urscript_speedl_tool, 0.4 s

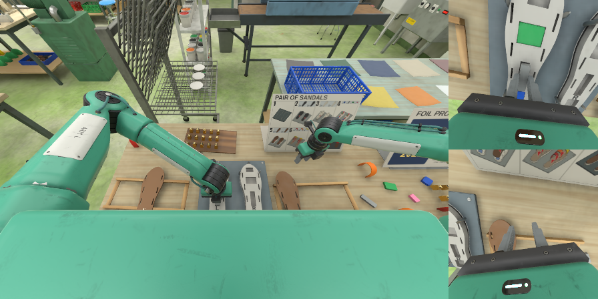R 355 602 336, -1 100 0, 95 1 30, 38. L -29 643 178, 0 100 0, 100 0 0, 19. Base. Head 0 57. Camera 1504, 0 84 55, 100 0 0

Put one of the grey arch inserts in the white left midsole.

speedl(in_tool([0.000, 0.000, 0.000, 0.00, 0.00, 0.00]), a=5) # right
rq_move(167) # right
speedl(in_tool([0.002, -0.002, 0.002, 0.00, 0.00, 0.00]), a=5) # left
rq_move(220) # left
set_base([0.000, 0.000, 0.000])
set_head([0.00, 0.00])
